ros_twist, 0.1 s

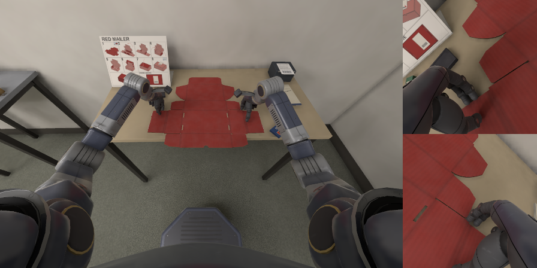R 608 -226 780, -13 0 -99, 99 -1 -13, 75, tips 15 2 125, 24 92 125, 7 92 125, -10 40 66, -21 39 60. L 632 214 777, -13 0 -99, -99 1 13, 21, tips 15 -29 124, 24 -65 126, 6 -65 125, -10 -40 66, -21 -39 59. Base. Head 0 55. Camera 106 0 1318, 57 0 -82, 0 -100 0

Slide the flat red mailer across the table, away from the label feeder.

right_twist: {linear: {x: -0.107, y: 0.023, z: -0.003}, angular: {x: 0.00, y: 0.00, z: 0.00}}
right_gripper: {position: 0.074}
right_thumb: {thumb_x: 0.000, thumb_y: 0.000, thumb_z: 0.000}
right_index: {index_x: 0.004, index_y: -0.004, index_z: 0.010}
right_middle: {middle_x: 0.000, middle_y: 0.000, middle_z: 0.000}
right_ring: {ring_x: 0.000, ring_y: 0.000, ring_z: 0.000}
right_little: {little_x: 0.000, little_y: 0.000, little_z: 0.000}
left_twist: {linear: {x: -0.114, y: 0.025, z: 0.001}, angular: {x: 0.03, y: -0.04, z: 0.04}}
left_gripper: {position: 0.021}
left_thumb: {thumb_x: 0.000, thumb_y: 0.000, thumb_z: 0.000}
left_index: {index_x: 0.000, index_y: 0.000, index_z: 0.000}
left_middle: {middle_x: 0.000, middle_y: 0.000, middle_z: 0.000}
left_ring: {ring_x: 0.000, ring_y: 0.000, ring_z: 0.000}
left_little: {little_x: 0.000, little_y: 0.000, little_z: 0.000}
cmd_vel: {linear: {x: 0.000, y: 0.000}, angular: {z: 0.00}}
head: {pan: 0.00, tilt: 0.00}
